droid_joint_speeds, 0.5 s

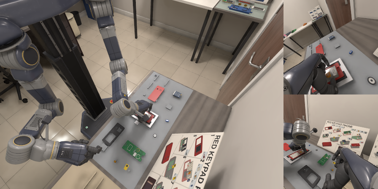R joints 63 14 -24 107 62 -97 -23, 420 -267 136, 6 53 -85, 95 22 21, 29, tips 16 16 107, 16 77 108, 6 43 74, -10 40 66, -21 40 59. L joints -34 40 -13 58 -27 -115 130, 491 16 22, 19 1 -98, 2 -100 0, 28, tips 17 -18 107, 16 -77 108, 6 -45 62, -10 -43 56, -22 -41 51. Torso joints 614. Base. Camera 685 -276 736, -34 45 -82, 81 58 -2

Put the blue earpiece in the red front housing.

[0.00, 0.00, 0.00, 0.00, 0.00, 0.00, 0.00, 0.69, 0.000, 0.000, 0.000, 0.000, 0.000, 0.000, 0.000, 0.000, 0.000, 0.000, 0.000, 0.000, 0.000, 0.000, 0.000, -0.11, 0.00, 0.22, 0.05, -0.18, -0.02, -0.11, 0.71, -0.002, 0.000, 0.000, 0.000, 0.002, -0.002, 0.000, 0.003, 0.019, 0.000, 0.004, 0.017, -0.001, 0.003, 0.009, 0.000, 0.000, 0.000, 0.000]
